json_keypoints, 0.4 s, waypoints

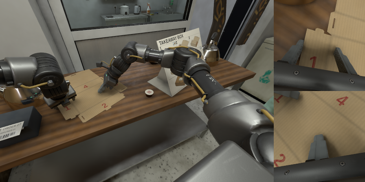R 663 -101 17, 21 62 -76, 95 -32 1, 0. L 654 81 18, 54 11 -84, 28 -96 5, 72. Base. Head -29 40. Camera 122 -40 440, 67 -37 -65, -48 -88 0
{"right": {"points": [637.4, -174.5, 108.4, 653.4, -97.5, 17.2, 672.3, -103.9, 17.4]}, "left": {"points": [589.5, 67.9, 118.3, 666.9, 37.3, 20.4, 641.0, 125.4, 15.6]}, "base": [0.0, 0.0, 0.000], "head": [-0.501, 0.703]}

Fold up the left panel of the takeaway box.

{"right": {"points": [638.8, -173.2, 102.0, 653.5, -96.6, 10.3, 672.5, -102.9, 10.2]}, "left": {"points": [587.5, 79.0, 135.0, 668.7, 34.1, 46.5, 643.9, 118.8, 26.9]}, "base": [0.0, 0.0, -0.001]}
